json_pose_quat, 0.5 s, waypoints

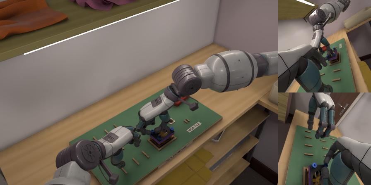R 628 30 64, 2 4 -100, 50 86 5, 3, tips 24 41 133, 27 72 136, 9 56 79. L 593 172 97, 12 -32 -94, -32 88 -34, 62, tips 21 -17 153, 34 -98 154, 9 -99 154. Base. Camera 135 471 799, 61 -48 -63, -64 -77 -3
{"right": {"position": [0.628, 0.030, 0.064], "rotation": [0.004, 0.260, 0.965, 0.024], "gripper": 0.003, "thumb": [0.024, 0.041, 0.133], "index": [0.027, 0.072, 0.136], "middle": [0.009, 0.056, 0.079]}, "left": {"position": [0.593, 0.172, 0.097], "rotation": [0.031, -0.169, 0.970, -0.170], "gripper": 0.062, "thumb": [0.021, -0.017, 0.153], "index": [0.034, -0.098, 0.154], "middle": [0.009, -0.099, 0.154]}, "base": [0.000, 0.000, 0.000]}

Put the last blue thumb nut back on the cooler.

{"right": {"position": [0.628, 0.030, 0.063], "rotation": [0.002, 0.259, 0.966, 0.022], "gripper": 0.011, "thumb": [0.024, 0.035, 0.133], "index": [0.026, 0.081, 0.136], "middle": [0.009, 0.054, 0.090]}, "left": {"position": [0.592, 0.172, 0.098], "thumb": [0.021, -0.016, 0.153], "index": [0.034, -0.099, 0.154]}, "base": [0.000, -0.001, -0.001]}
